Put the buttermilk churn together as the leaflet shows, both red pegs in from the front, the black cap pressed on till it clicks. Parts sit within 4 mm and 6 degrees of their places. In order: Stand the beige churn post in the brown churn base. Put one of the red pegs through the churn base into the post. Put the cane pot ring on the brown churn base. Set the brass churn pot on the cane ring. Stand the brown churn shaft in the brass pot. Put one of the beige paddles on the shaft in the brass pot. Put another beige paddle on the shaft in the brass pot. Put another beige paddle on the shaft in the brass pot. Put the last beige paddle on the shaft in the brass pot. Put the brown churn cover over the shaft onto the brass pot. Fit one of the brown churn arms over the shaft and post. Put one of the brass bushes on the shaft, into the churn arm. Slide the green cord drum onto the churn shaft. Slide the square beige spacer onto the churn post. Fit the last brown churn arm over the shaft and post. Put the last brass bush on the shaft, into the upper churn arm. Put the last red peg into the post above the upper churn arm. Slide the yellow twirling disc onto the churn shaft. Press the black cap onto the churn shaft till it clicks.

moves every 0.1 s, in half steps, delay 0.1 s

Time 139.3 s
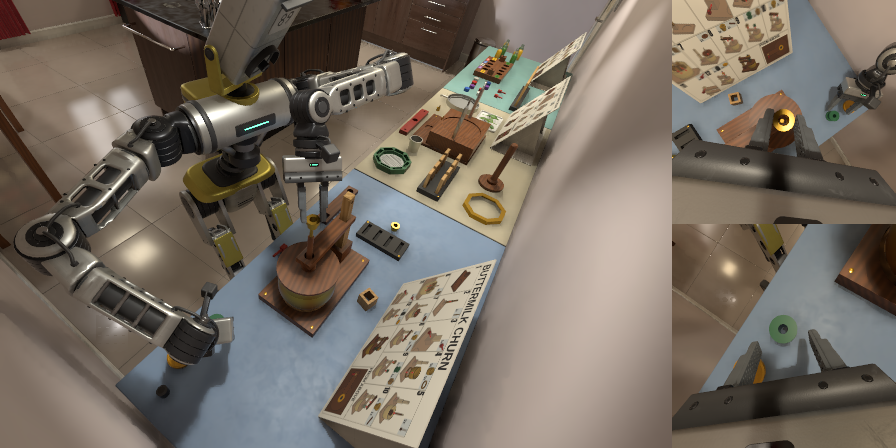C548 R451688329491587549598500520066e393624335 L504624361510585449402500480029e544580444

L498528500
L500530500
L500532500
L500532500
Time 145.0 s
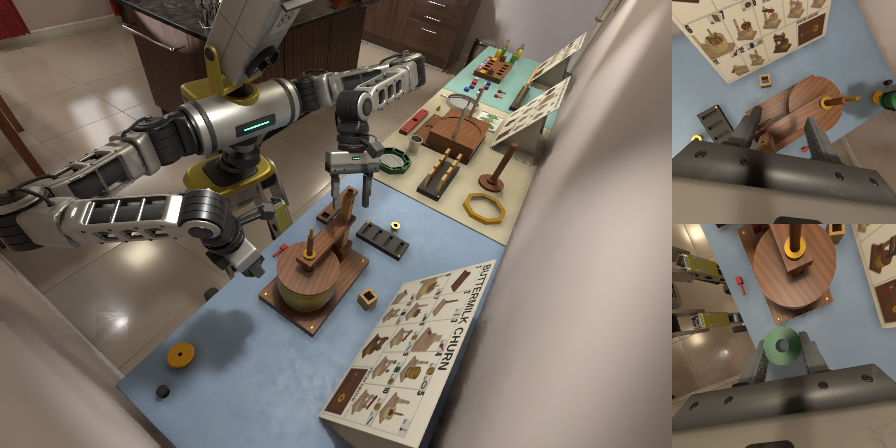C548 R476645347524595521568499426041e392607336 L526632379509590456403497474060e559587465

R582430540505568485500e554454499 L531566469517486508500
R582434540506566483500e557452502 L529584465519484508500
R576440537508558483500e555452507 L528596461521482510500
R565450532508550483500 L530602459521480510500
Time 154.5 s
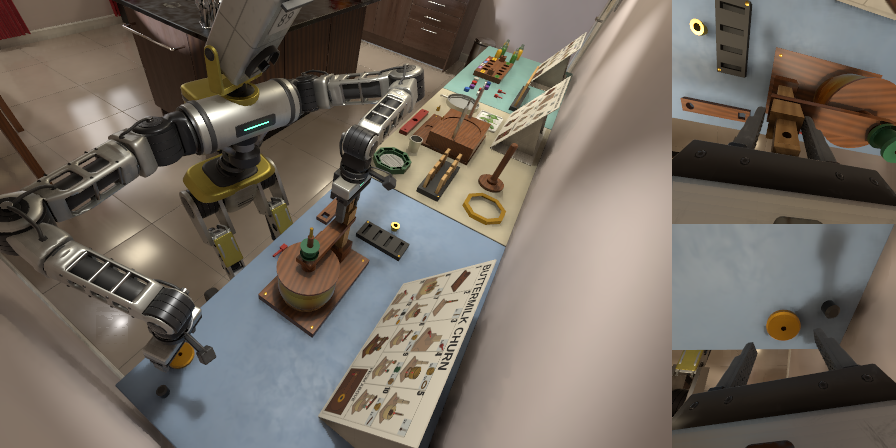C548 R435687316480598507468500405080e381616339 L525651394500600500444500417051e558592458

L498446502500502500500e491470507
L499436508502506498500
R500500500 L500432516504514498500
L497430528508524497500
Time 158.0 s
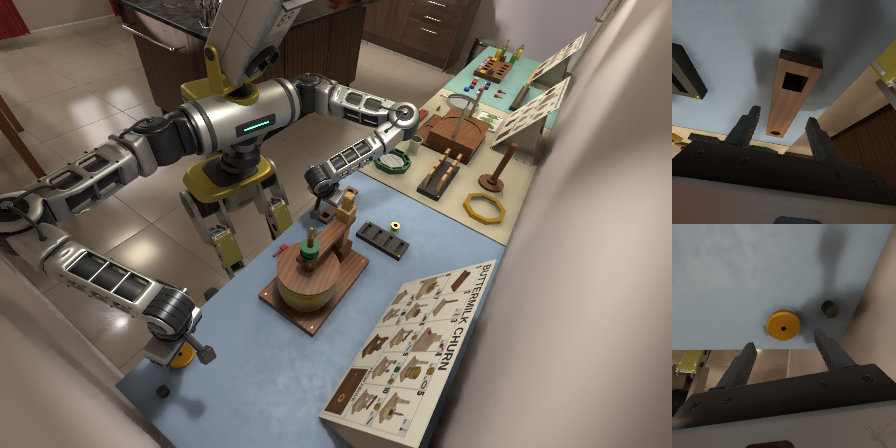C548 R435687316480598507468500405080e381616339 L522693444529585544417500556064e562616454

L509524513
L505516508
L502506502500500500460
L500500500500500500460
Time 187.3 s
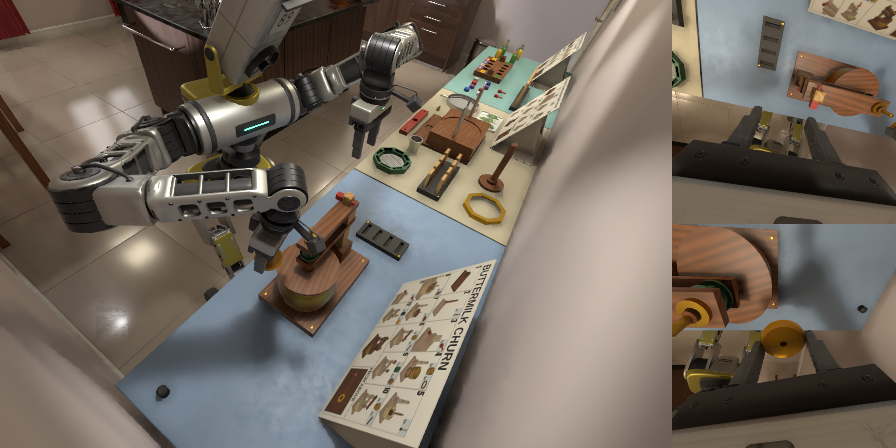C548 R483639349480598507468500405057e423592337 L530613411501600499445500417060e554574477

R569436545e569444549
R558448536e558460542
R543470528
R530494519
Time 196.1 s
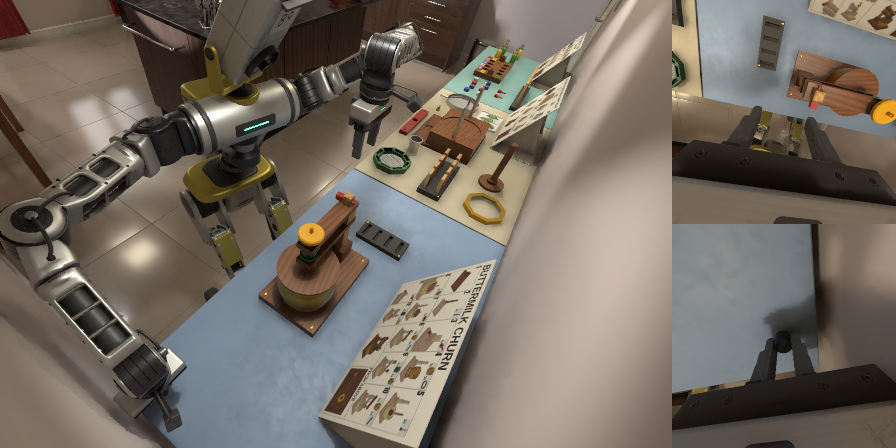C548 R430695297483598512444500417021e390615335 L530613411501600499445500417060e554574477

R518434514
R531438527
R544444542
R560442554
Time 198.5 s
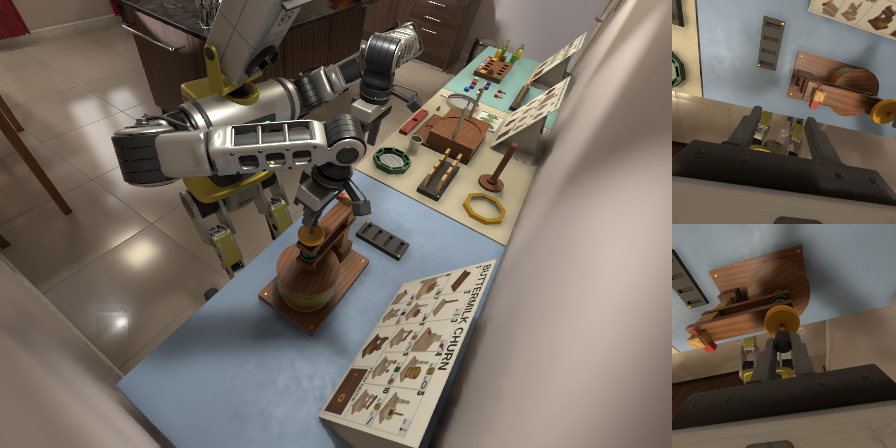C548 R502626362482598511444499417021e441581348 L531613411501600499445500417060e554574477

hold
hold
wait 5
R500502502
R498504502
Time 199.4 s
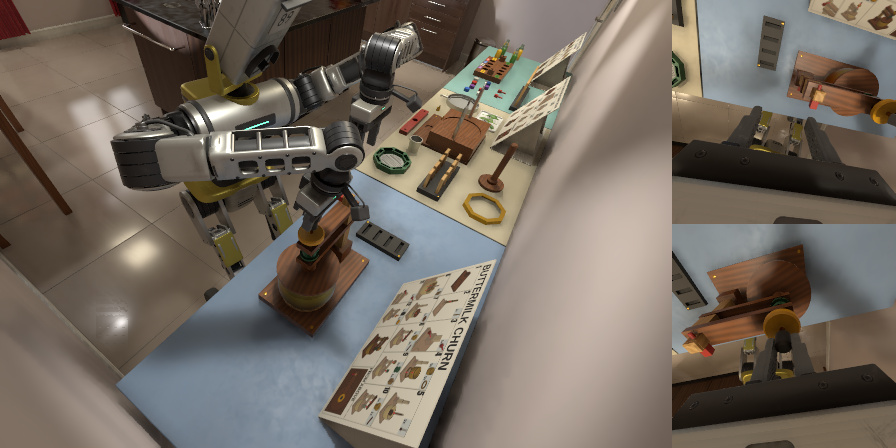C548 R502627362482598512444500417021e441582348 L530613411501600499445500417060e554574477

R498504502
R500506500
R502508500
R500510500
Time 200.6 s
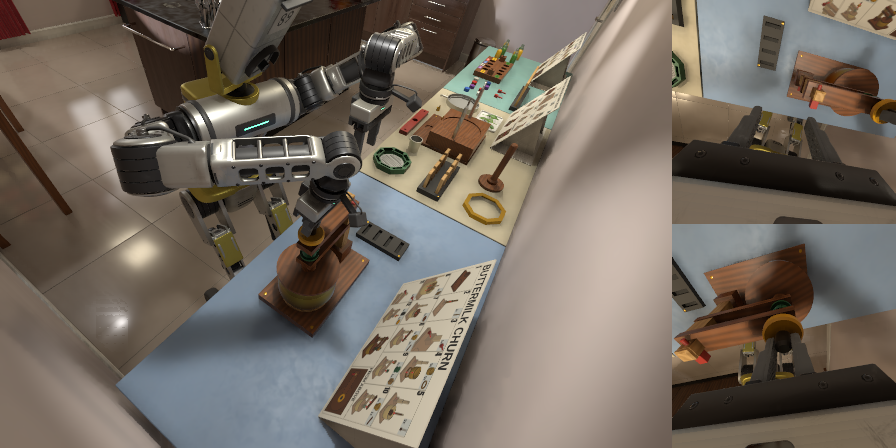C548 R502632362483598511444500417021e440584346 L530613411501600499445500417060e554574477

R500518500500500500500
R500518498
R500518498
hold
hold
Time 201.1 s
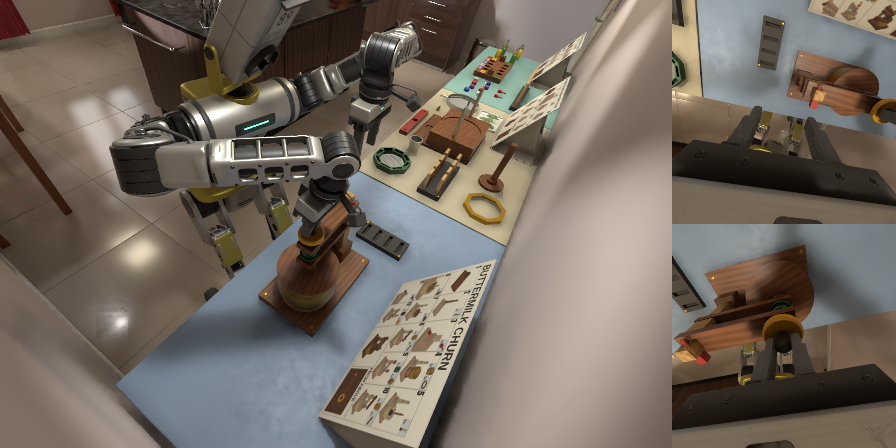C548 R502632362483598511444500417021e440584346 L530613411501600499445500417060e554574477

R500510498
R500502498500500502515
R500500500500500502514
hold
hold
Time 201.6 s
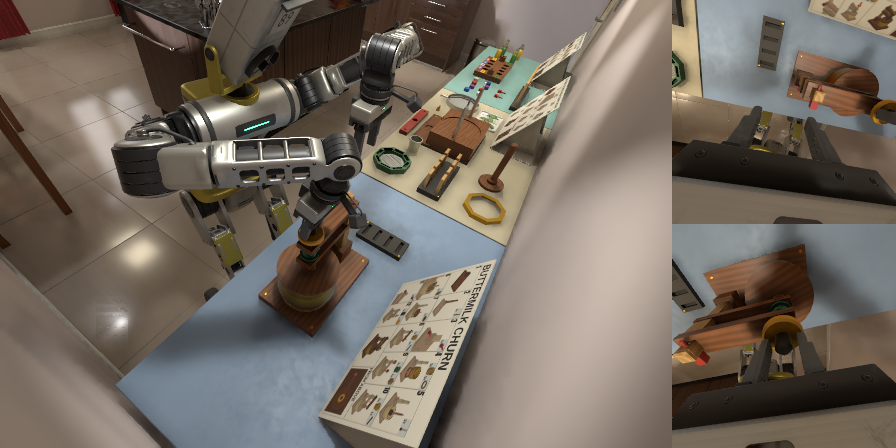C548 R502633362482598512444500417035e441584346 L531613411501600499445500417060e554574477

R500496500
R504480498
R506462495
R501450494
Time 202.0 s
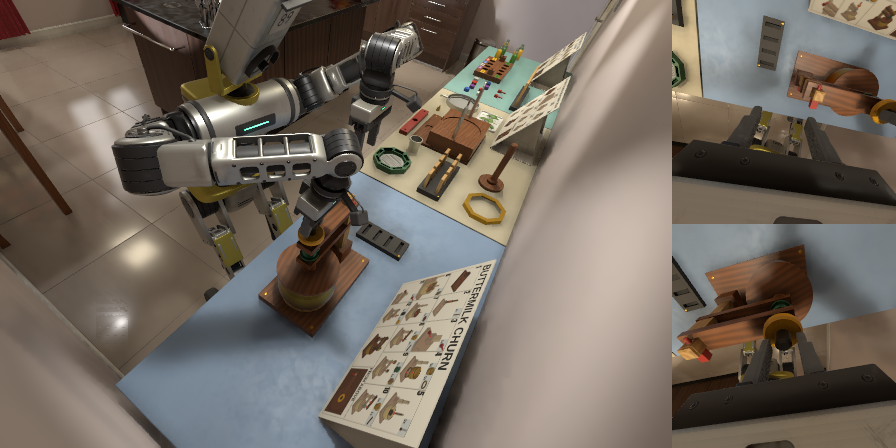C548 R503630362482598511444500417035e441583347 L530613411501600499445500417060e554574477

R491448493
R475456494e476476504
R457468494e456470502
R441476496e440470498
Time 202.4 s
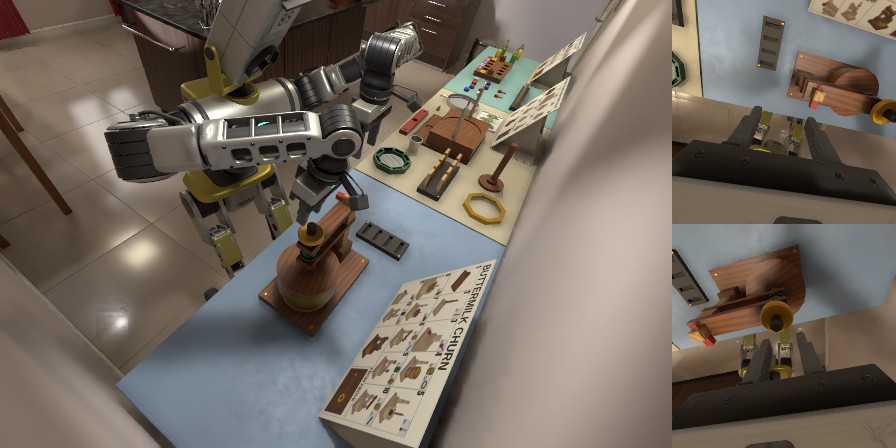C548 R499620361482598511444500417035e439579349 L531613411501600499445500417060e554574477

R433480497e433480493
R441484496
R457490496
R478494500
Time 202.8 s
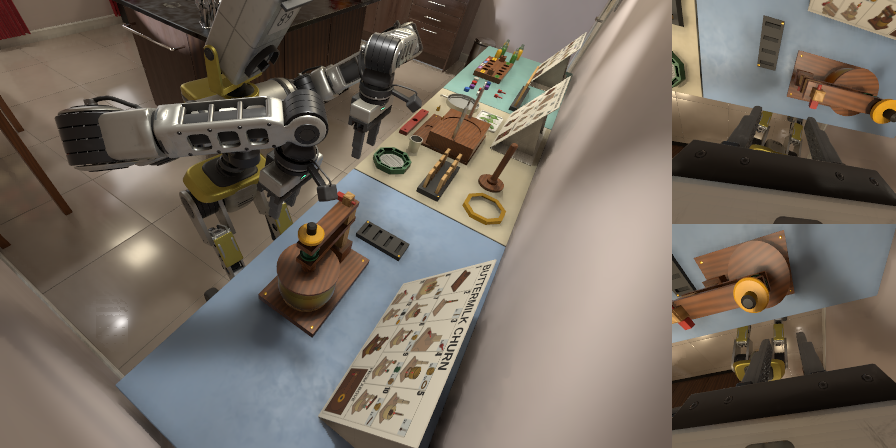C548 R486616360483598511444500417035e426575347 L530613411501600499445500417060e554574477

hold
R500500500
hold
hold
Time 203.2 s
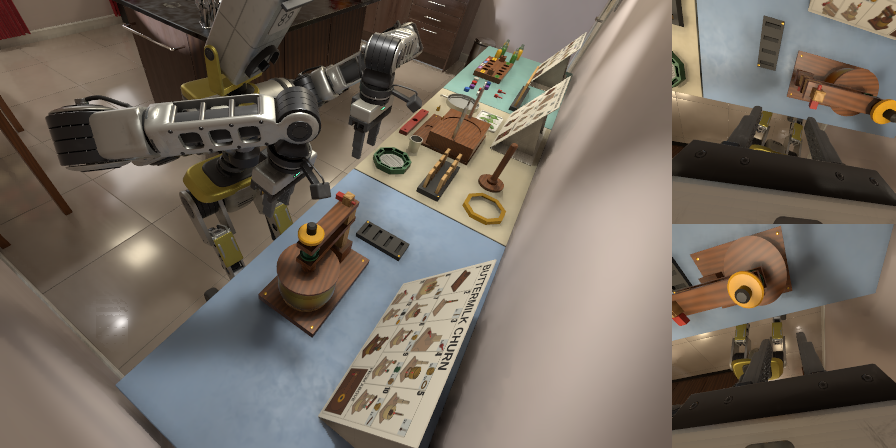C548 R485615360482598511444500417035e424575347 L530613411501600499445500417060e554574477

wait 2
R507518511495500492500
R515540527490500485500
R524562540486500479500
R531576551481500474503
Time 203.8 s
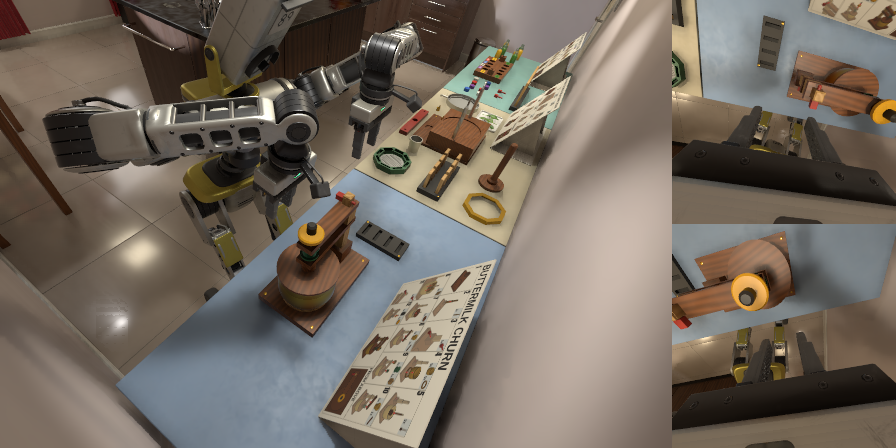C548 R486619362488599508444500417035e423575346 L530613411501600499445500417060e554574477

R536586557479500468500
R536588561479500466495
R536588561479500466500e531490513
R538588561479500466500e551484523
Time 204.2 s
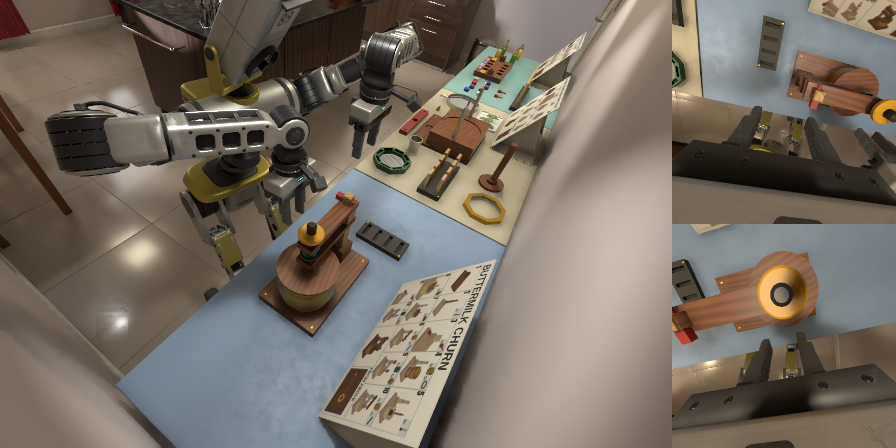C548 R493637374509599493444499417033e424576346 L530613411501600499445500417060e554574477

R538588563479500468500
R536588563479498468500
R536588561479498466500
R536586561479500466503
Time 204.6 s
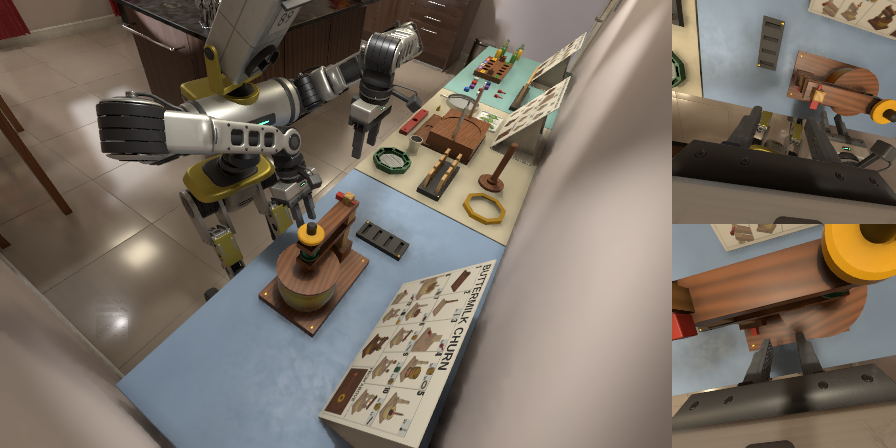C548 R501656387532592477444499417033e439573353 L530613411501600500445500417060e554574477

R534580559481500468500
R532572555483500472495
R524554542486500477500e584568554
R515536529490500483500e553562527
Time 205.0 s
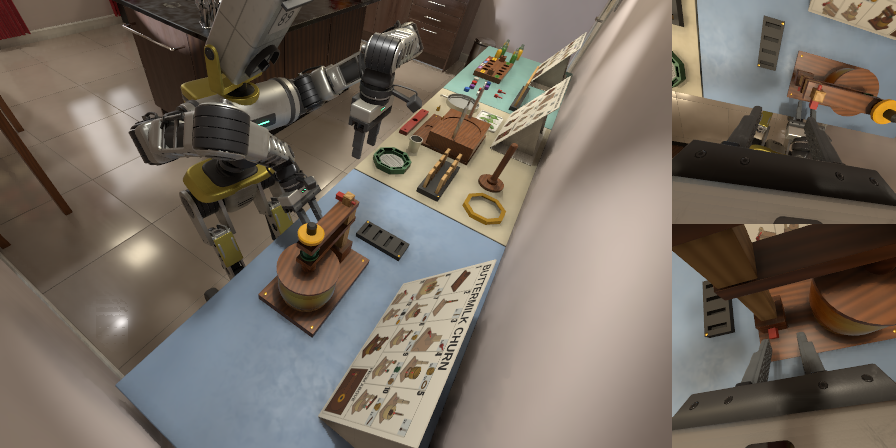C548 R508674400552578465444500417033e465582368 L531613411501600500445500417060e554574477

R508518515e525538508
hold
hold
hold
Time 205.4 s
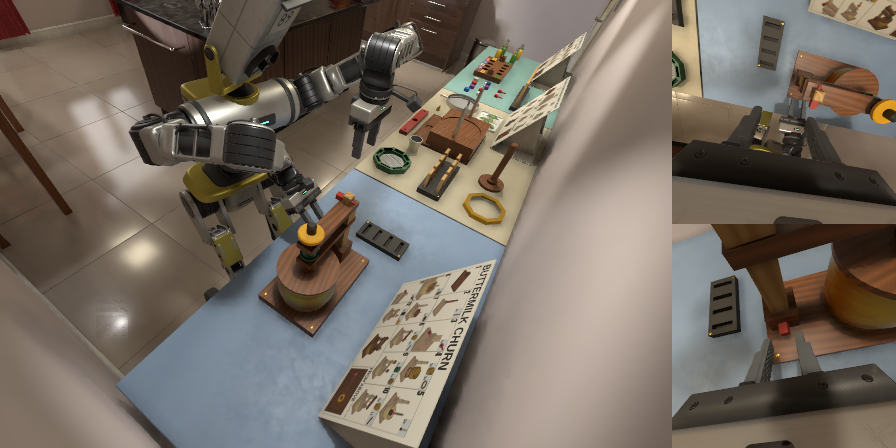C548 R510679404558572461444500417031e473590372 L530613411501600499445500417060e554574477

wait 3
R511514491498500500500e503522488
R521528484e504542478
R522532482e502540478
R522526484e498538476
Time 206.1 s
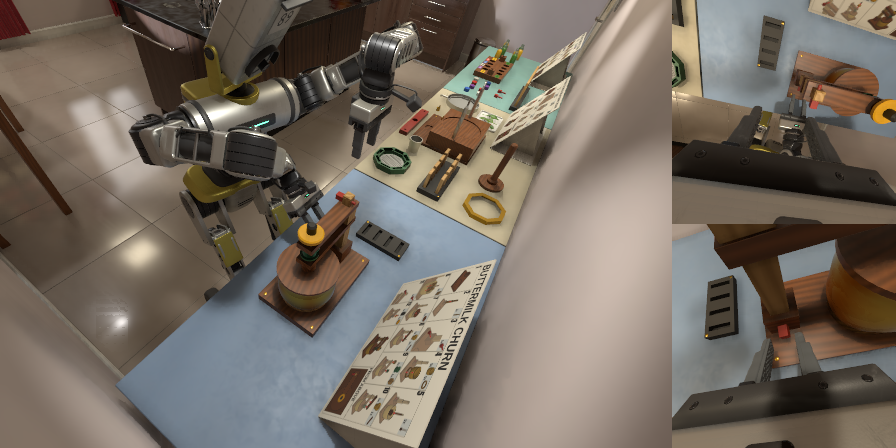C548 R512682402557572461444500417031e473595370 L530613411501600499445500417060e554574477

R521524486e498540478
R517522488e498532484
R509514493
hold
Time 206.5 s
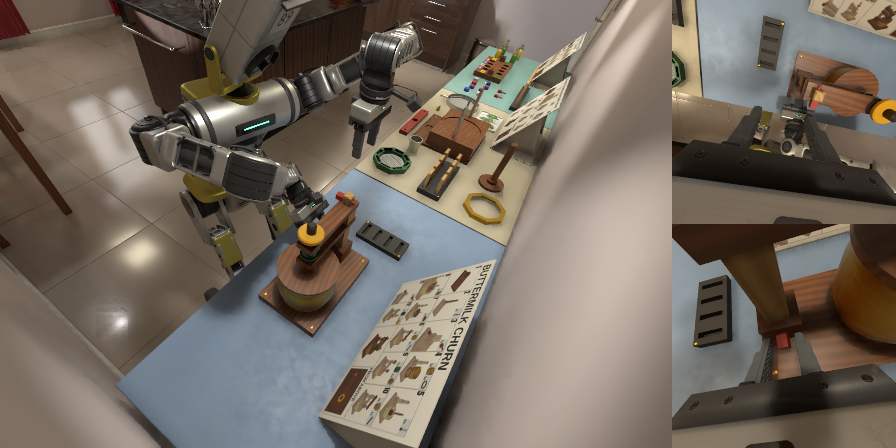C548 R517687399557572461444500417031e473603365 L530613411501600499445500417060e554574477

hold
R500500500500500500469
hold
hold
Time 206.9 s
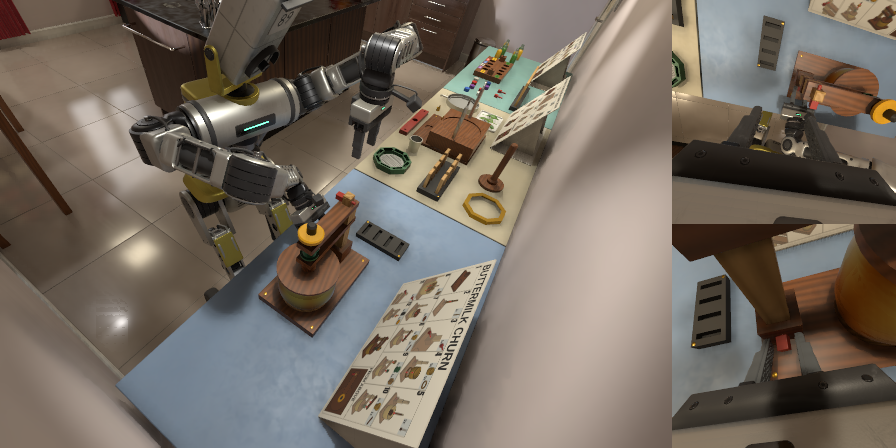C548 R517688399557572461444500417029e473603365 L530613411501600499445500417060e554574477

hold
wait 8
R500500500500500500516
hold
hold
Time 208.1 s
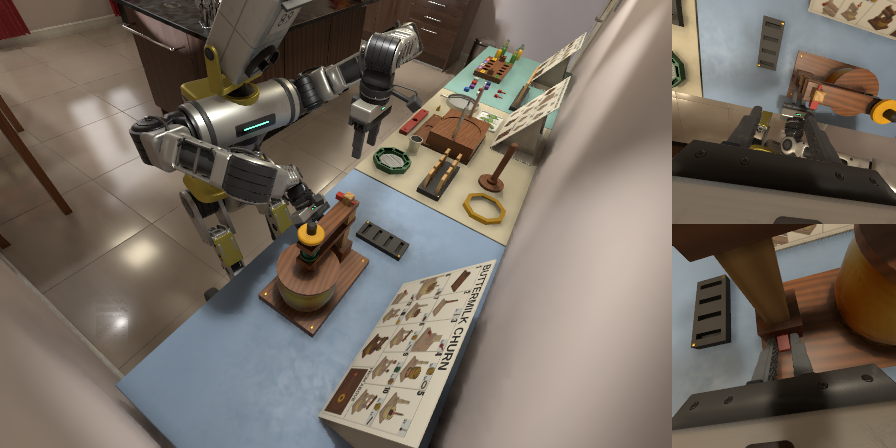C548 R517688399557572461444500417031e473603365 L530613411501600499445500417060e554574477

hold
R492490505
R477472514
R464460518
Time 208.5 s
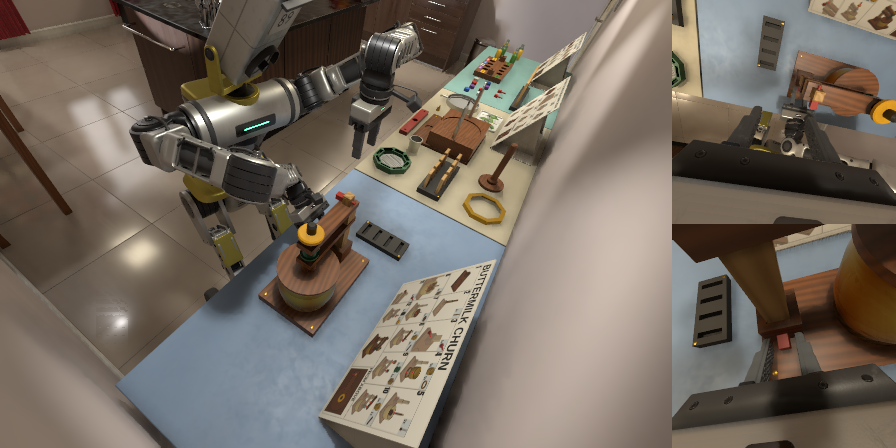C548 R516686400557572461444500417031e473603365 L531613411501600499445500417060e554574477

R453460515
R448474499
R446494479e482486482
R448510465e480492476
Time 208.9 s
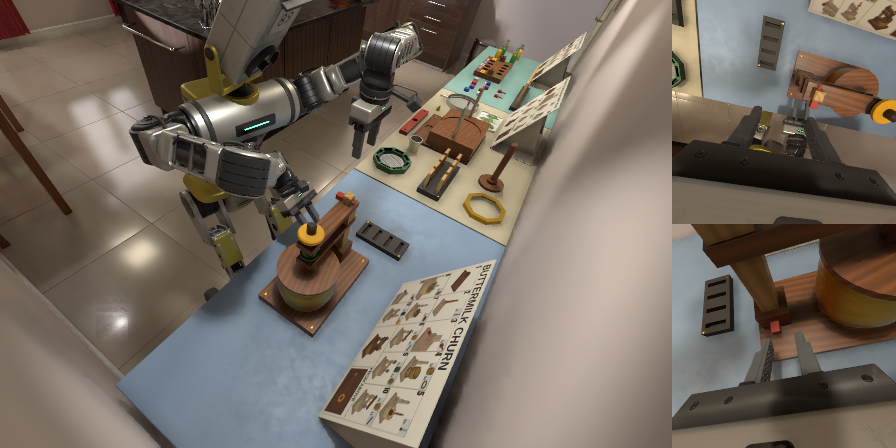C548 R506679401558572461444500417031e470598364 L530613411501600499445500417060e554574477

R458516464e479500474
R471514475
R487506489
hold
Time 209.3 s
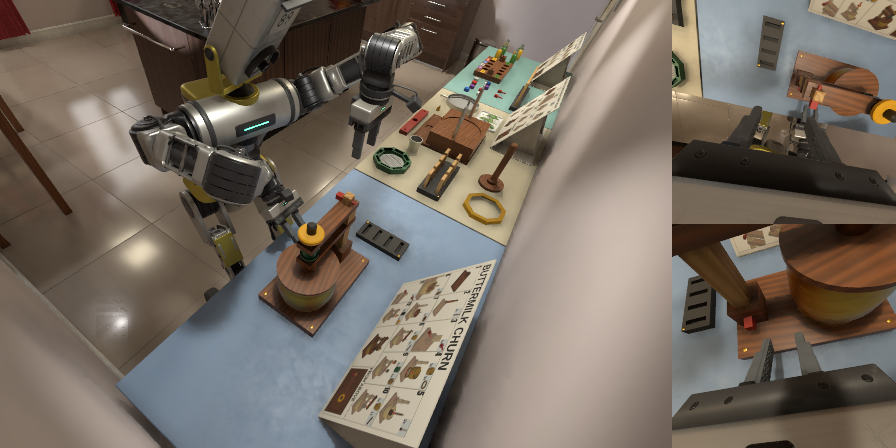C548 R498682394558572461444500417031e466598359 L530613411501600499445500417060e554574477

hold
hold
hold
hold
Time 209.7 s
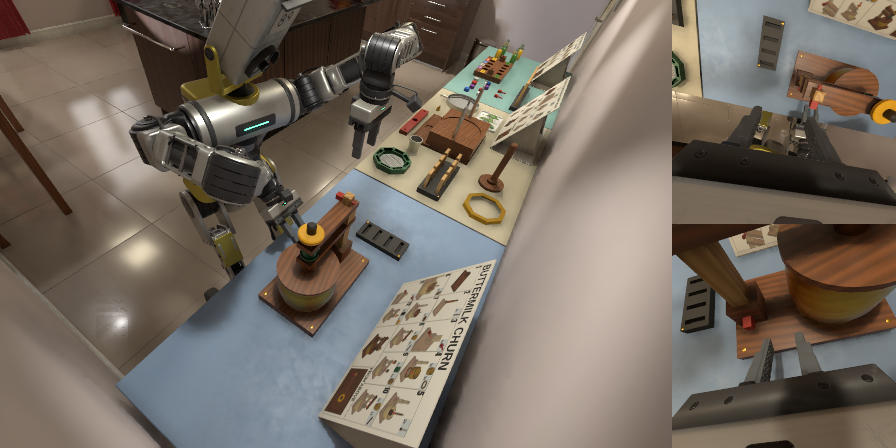C548 R498682394557572461444500417031e466598359 L530613411501600499445500417060e554574477

hold
hold
hold
hold
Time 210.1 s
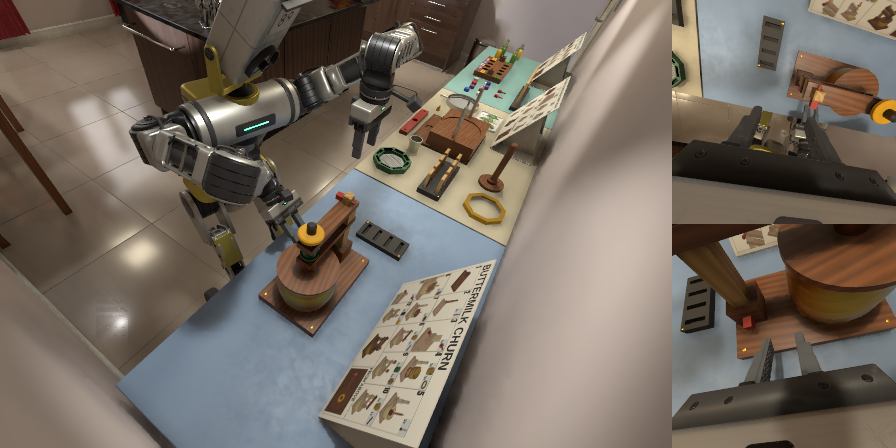C548 R498682394557572461444500417031e466598359 L530613411501600499445500417060e554574477

done
